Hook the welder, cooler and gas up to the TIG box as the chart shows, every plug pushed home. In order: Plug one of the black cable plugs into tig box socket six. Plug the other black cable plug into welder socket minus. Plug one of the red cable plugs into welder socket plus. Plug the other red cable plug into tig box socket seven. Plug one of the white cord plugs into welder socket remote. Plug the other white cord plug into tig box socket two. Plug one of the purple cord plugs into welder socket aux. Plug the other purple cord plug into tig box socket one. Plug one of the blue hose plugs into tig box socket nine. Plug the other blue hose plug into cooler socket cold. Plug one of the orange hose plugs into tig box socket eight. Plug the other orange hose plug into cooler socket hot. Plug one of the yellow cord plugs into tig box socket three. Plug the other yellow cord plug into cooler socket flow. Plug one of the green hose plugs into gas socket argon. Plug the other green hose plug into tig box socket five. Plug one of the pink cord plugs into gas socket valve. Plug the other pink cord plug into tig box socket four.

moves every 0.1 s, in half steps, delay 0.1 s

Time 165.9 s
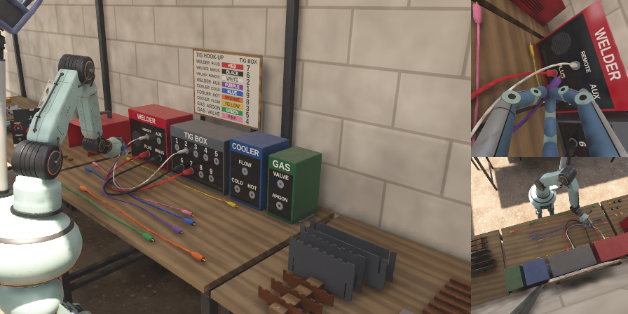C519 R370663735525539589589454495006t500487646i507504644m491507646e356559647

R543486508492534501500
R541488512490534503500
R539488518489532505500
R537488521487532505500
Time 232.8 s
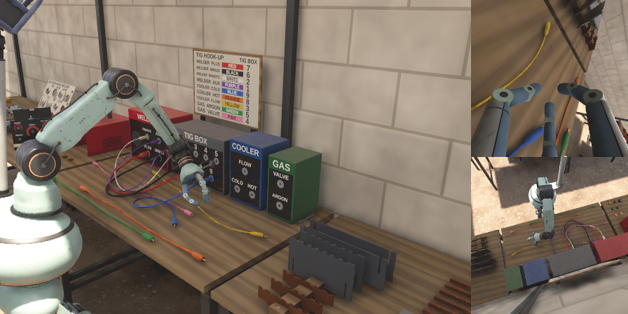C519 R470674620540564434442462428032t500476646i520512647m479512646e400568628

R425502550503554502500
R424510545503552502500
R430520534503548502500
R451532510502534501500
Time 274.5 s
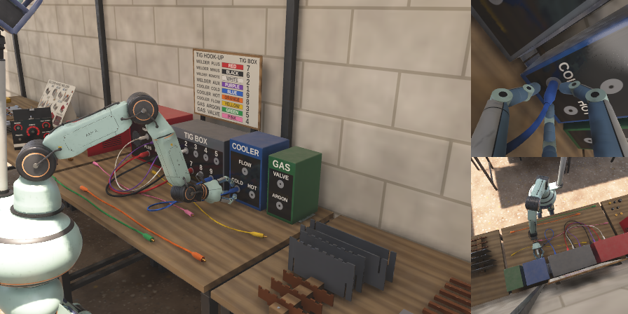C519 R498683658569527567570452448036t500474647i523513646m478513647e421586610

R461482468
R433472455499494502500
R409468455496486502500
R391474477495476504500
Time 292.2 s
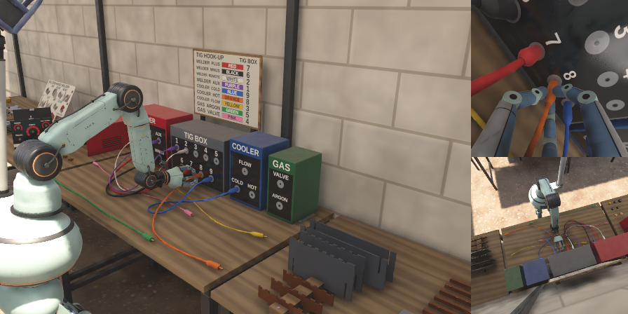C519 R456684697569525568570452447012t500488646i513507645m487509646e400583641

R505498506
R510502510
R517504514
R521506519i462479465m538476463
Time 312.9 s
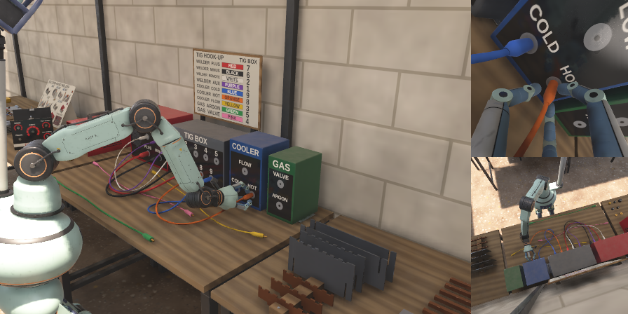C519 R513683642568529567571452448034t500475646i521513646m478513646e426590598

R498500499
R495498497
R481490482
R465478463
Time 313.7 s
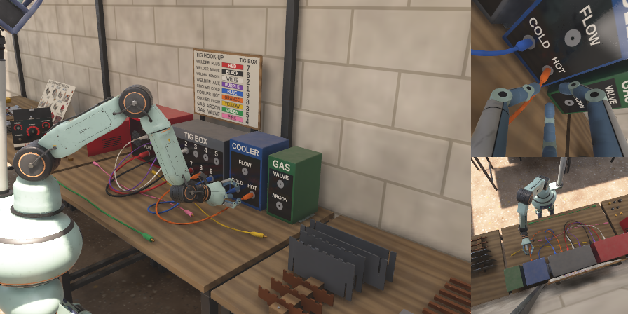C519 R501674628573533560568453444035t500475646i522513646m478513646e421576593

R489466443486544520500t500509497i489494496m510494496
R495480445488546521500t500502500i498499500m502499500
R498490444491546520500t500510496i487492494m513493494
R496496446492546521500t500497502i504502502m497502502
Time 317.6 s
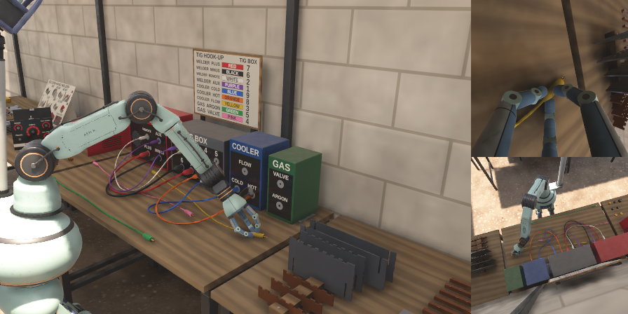C519 R519694595561574471496467406012t500488646i513508647m487509647e422583603

Rt500506496i489494493m511492493
R501508498t500508496i486492492m514490492
Rt500503498i492496496m507494496
R498506499t500501499i494497497m504496497
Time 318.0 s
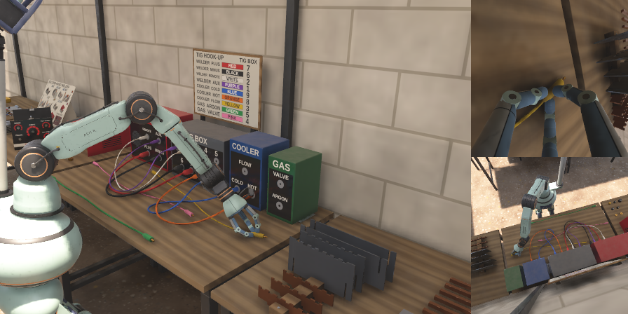C519 R519694594561574471496467406011t500488645i513507646m488508646e423584603

R498498499m504496498
R497486500
R490466503t500503499i496499499
R485452507i499500500m505496497
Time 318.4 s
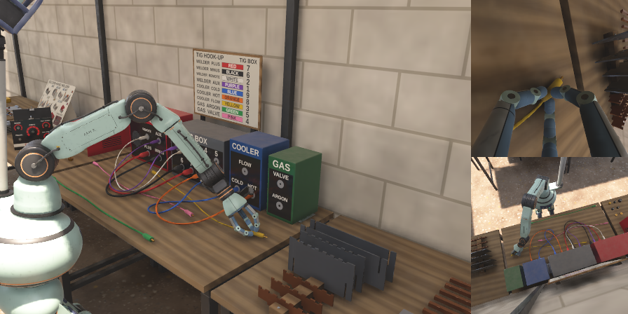C519 R519692594561574471496467406010t500487645i509505644m488508646e422583603

R485448507t500505498m506495496
R487450505t500506497i498499499m508493495
R490468503t500507497i497498499
Rm507492496
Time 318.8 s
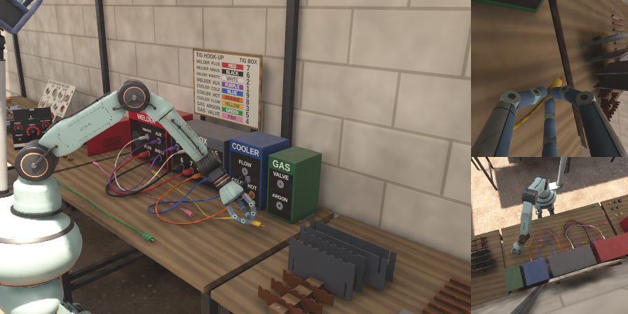C519 R516681596561574471496467406009t500487645i509505644m488507645e417574603

hold
Ri498499499
Ri499499499m507492495
hold
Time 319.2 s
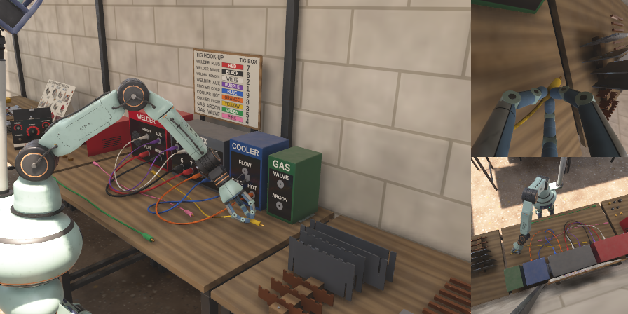C519 R516680596561574471496467406008t500487645i508505644m488507646e416573603

hold
R511488488496502492500
R522472472492504484500t500507496i500499500m507491495
R533456457488506475500
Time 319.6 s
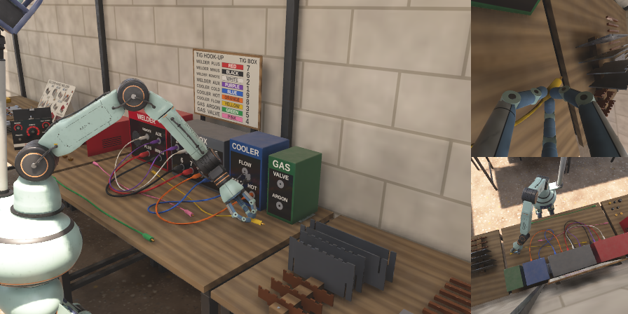C519 R517678594563571469494465407008t500487645i508505644m488507646e416573603

R541442446485506470500
R543436442483506468500t500508496m508490494
R542434441484506471500t499509495i498498499m509489493
R537432441484506474500t499511495i496497498m510488492
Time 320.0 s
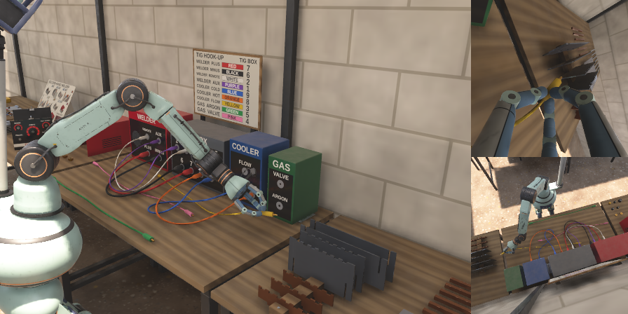C519 R526665581575552459481457412008t500487645i509504644m488507645e417572600

R534432441486504475500m511488492
R533432440487504476500t499510495i498499499m510489493
R533432440488504479500t499508496i502501501m508491494
R533432440487504481500t499508496
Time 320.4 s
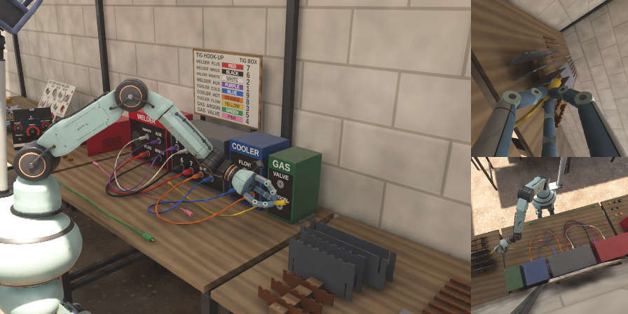C519 R534650568581534451470453417007t500488645i508504644m488506645e417571595

R529430438487504481500t499508496
R527430438488502482500t499508496
R527430438490502483500t499504498i502501501m504494497
R526430435492502484500i498499498m505495497
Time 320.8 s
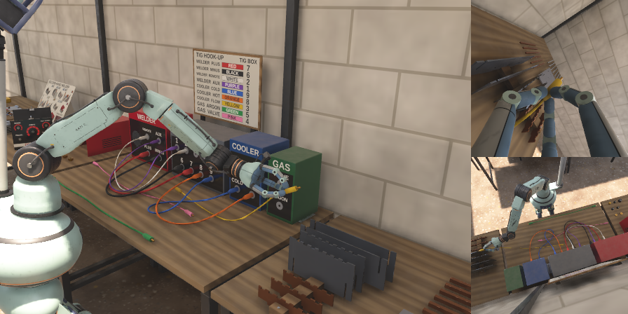C519 R540633554583518447461450422008t500488645i509505645m488507645e418571589

R525430434492502484500
R522430437490504486500
R521430436490504486500i500501501m504494498
R519430435490502486500i500501501m505494497
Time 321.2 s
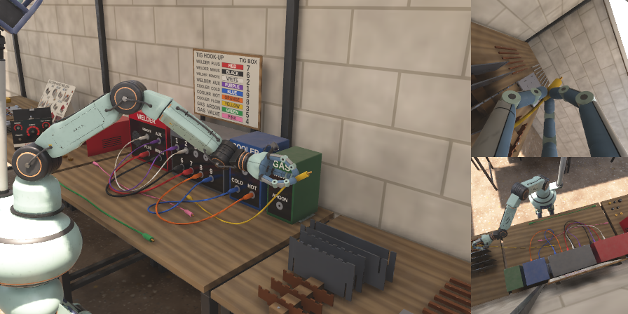C519 R546617539583505444454450427008t500487645i508504643m488507646e418571583

R517430434490500486500i499500500m505495497
R516428436490500486500
R515428437492502487500
R512426438491502489500t500505497m506493496
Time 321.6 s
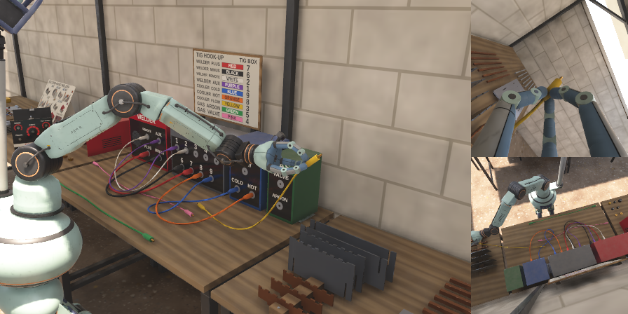C519 R549601525582493444448450431008t500487645i508505644m488507646e419572576

R509424438491500489500t500507497i497498499m507492496
R507420439492500487500t500508496i496497497m508492494
R504422442494500488500t500506497i498498498m507493495
R500422444493498490500t500507496i497498498m508492494
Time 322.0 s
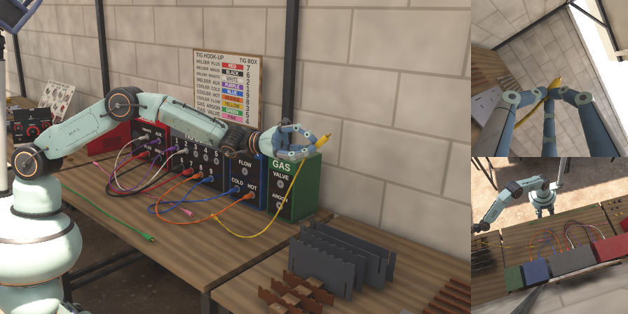C519 R551583511581482444443451434007t500487645i507504643m488507646e419573569

R498418447493498490500t499509496i496498498m509491494
R494416449493498490500t499510495i494497497m511490493
R493416454493498490500i494496497
R493434465496498492500t499510495m511490492
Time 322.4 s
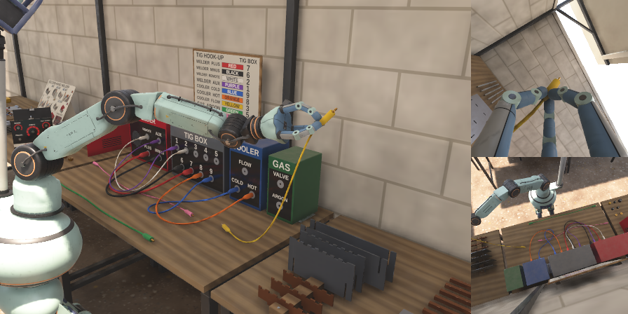C519 R550565499580473446440451436006t500488645i506503642m488506646e418574562

R493458478496498495500t499510495
R497478490
hold
Ri495497497m512495494
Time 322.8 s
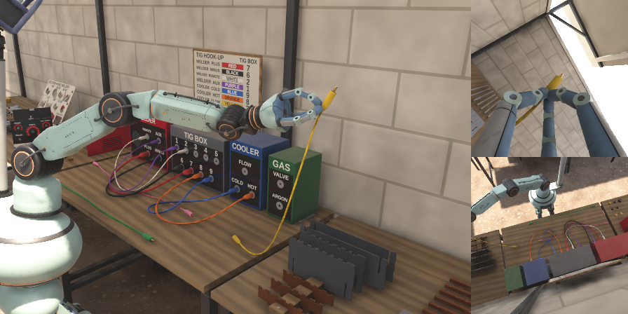C519 R549557495579469447439452437000t500490644i504502642m490504644e418575558

Rt500507497
hold
Rt500495502i505503504m495504503
Rt500499500i502501502m501501500
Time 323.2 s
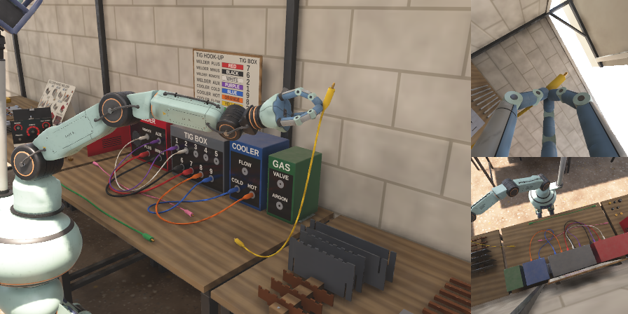C519 R549557495579469447439452437000t500491644i504502642m492503644e418575558

Rt500499502i505503504m496504503
Rt500502500i499500500m503499499
Rt500506497i493496496m508495496
Rt500499501i502501501m499500501
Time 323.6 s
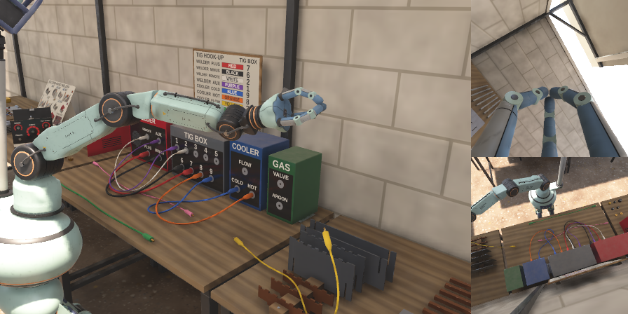C519 R549557495579469447439452437003t500490646i507504645m491505645e418575558

Rt500502499i498499499m502499499
Rt500506497i492496496m507497496
Rt500499501i502501501m499501501
Rt500500501i499500500m501500500
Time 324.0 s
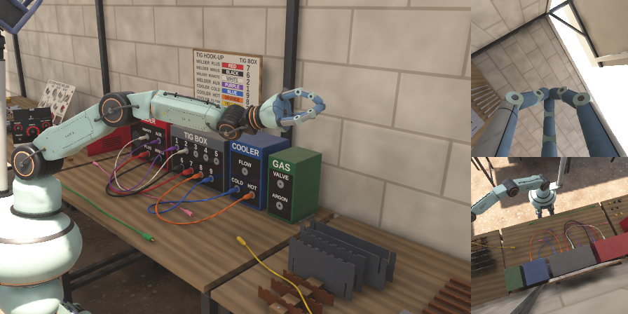C519 R549557495579469447439452437000t500492645i506503644m493504644e418575558

hold
Rt500505498i494497497m506497497
Rt500509495i489494493m511494493 E486500
Rt500510494i488493492m513493492 E459498
E426496
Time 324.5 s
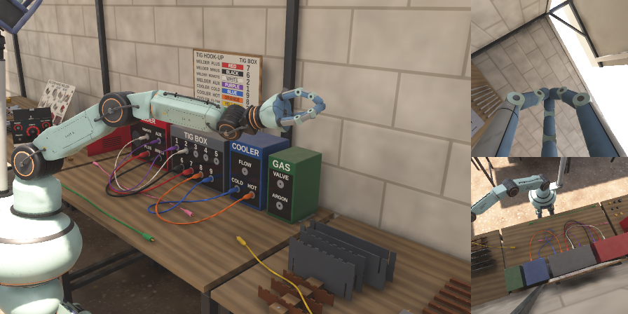C519 R549557495579469447439452437000t500492645i506503645m494503644e418575558

Rm511494493 E399494
E387493
Ri489493493 E394494
Rt500508496i490493493m510494494 E420496
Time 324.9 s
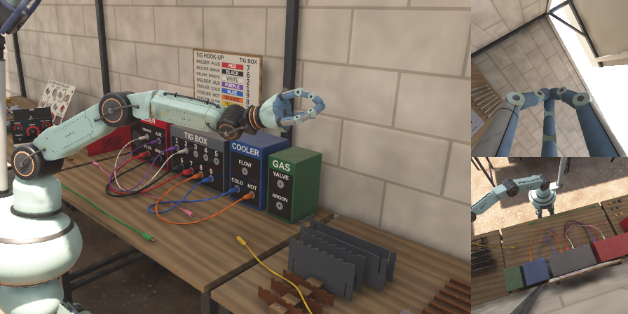C519 R549557495579469447439452437000t500493645i506503644m494503644e418575558

hold
Rt500507495m510494493
Ri490494493m509494493
Rt500507495
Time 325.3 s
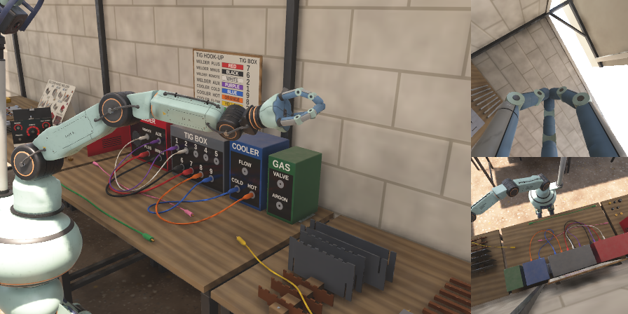C519 R549557495579469447439452437000t500492645i506503644m494503644e418575558

hold
Ri491495493
Rt500507496m508495494
R496506506502500502500t500505496i493496494m507496495
R487518517509500512500t500496499i502501499m497501499
R474532531515502519500t500484502i515508503m485508503
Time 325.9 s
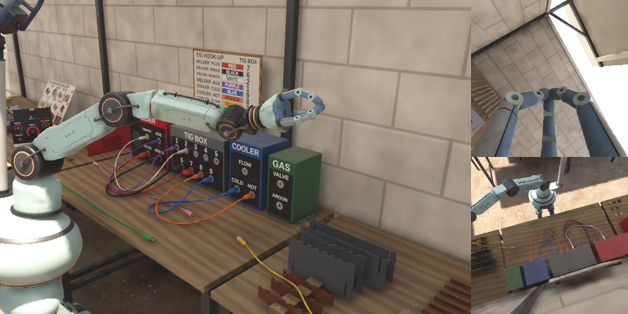C519 R549557496579470447440452436000t500492644i506502643m494502643e417574559

R459548550519502527500t500479503i521512504m479512504
R453562559520502531500m483510503
R451564559517504527500i510506501
R455564554511502517500t500498500m497502500
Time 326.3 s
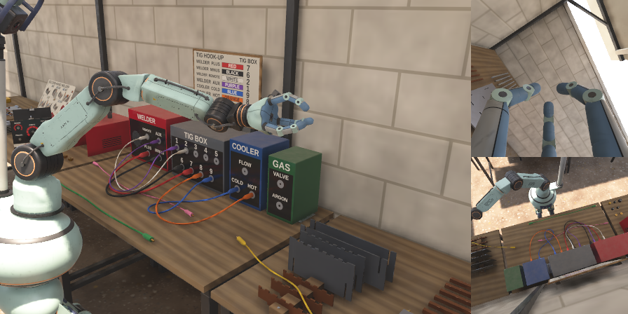C519 R541568505582491444448450431037t500473647i523512647m477512646e408559567

R460560548498498496500i500501500m500501500
R466552546493496486500t500501500
R472542540502496502500i499500500
R478532529513500519500
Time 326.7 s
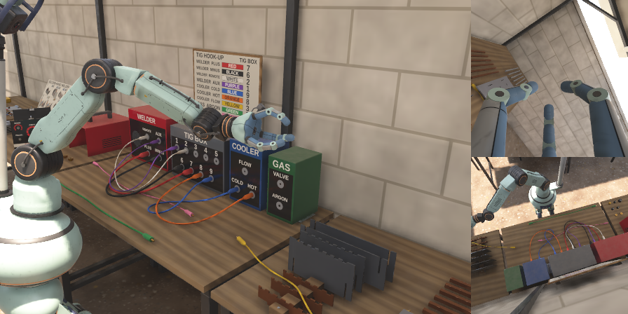C519 R532581516583494444449450430043t500470647i526514647m474514646e402553574

R485516515517504525500m501500500
R492508508515506527500t500501500i499500500
R498506506515506525500
R498506506515506523500
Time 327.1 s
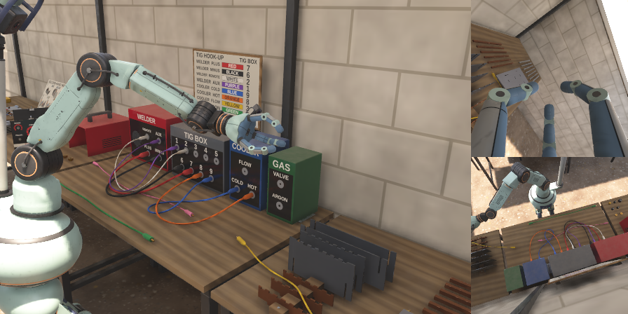C519 R529586521581513443456450425041t500471647i525514647m475514646e398549577

R496504504515504523500
R494506504515500523500
R494508504515496521500
R494506504515494517500
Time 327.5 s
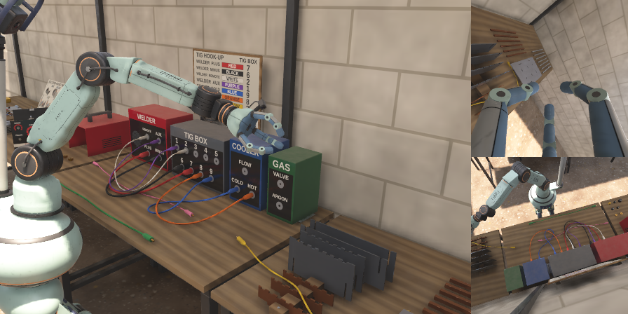C519 R528587522577532444463452421040t500472647i525514647m475514646e397549577

R496504502511494511500
R498504502506496508500
hold
hold
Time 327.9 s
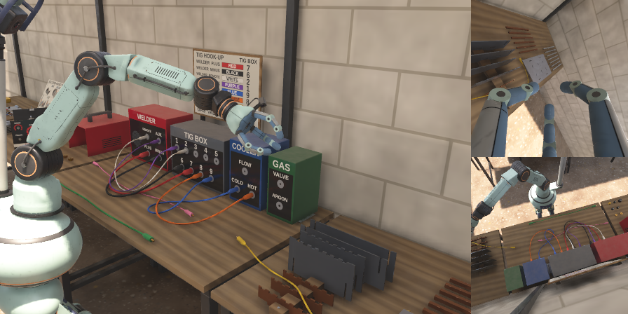C519 R528588523575543450470455416040t500472647i525514647m475514646e397548576

hold
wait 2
E505500
E525501
E557503
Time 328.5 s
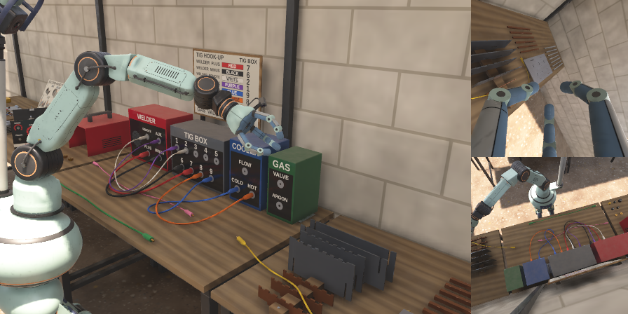C519 R528588523575544450470455416040t500472647i525514647m475514646e397548576

E589505
E609506
E611506
E594505
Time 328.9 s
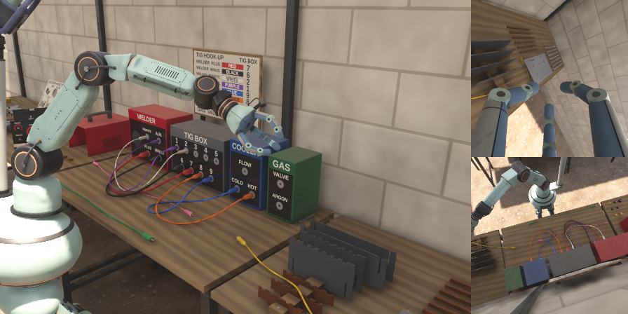C519 R528588523575544450470455416040t500472647i525514647m475514646e397548576

E563504
hold
hold
hold
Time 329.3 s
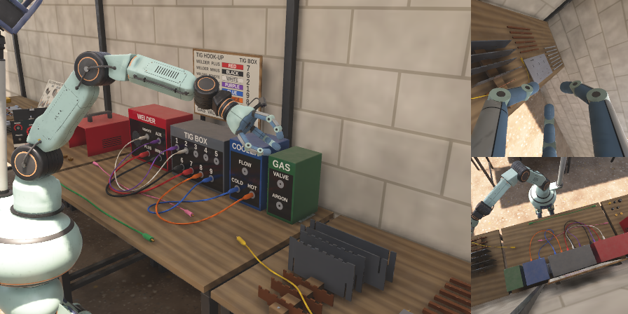C519 R528588523575544450470455416040t500472647i525514647m475514646e397548576

hold
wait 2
R497506508497498500500t500504500i497498500m503499500
R494512515492496497500t500505500i496497500m504498500
R494508513491496491500i496497500
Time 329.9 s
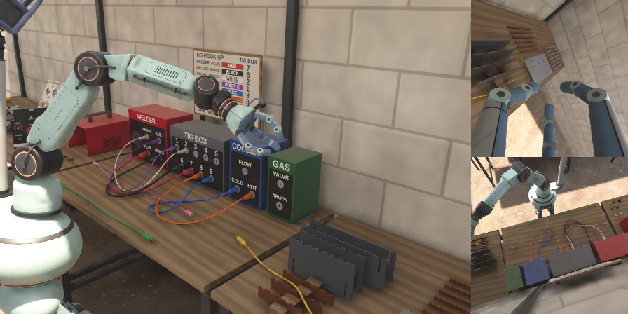C519 R527589524575543450471454416039t500473647i524514647m476514646e397548576

R495506507492494487500t500501500i499500500m501499500
R498506503492494484500t500504499i495498498m504498499
R497506505491494481500t500501500i499500500m502499500
R498504506491494481500t500504498i495497498m504498498
